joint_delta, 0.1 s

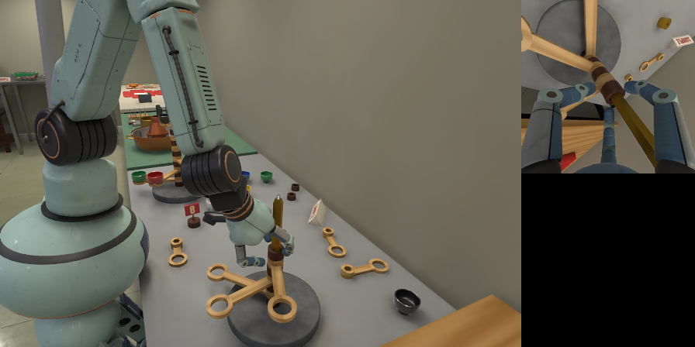R joints 57 25 131 77 35 -140, 316 -278 187, 50 13 -86, 83 20 52, 48, tips 0 -29 145, 29 19 147, -28 18 147. Torso joints 301. Base. Camera 67 -743 595, 39 83 -40, 91 -42 2

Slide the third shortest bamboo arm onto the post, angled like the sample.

R538454524442516532506t500494502i502499500m498500500 B500500500
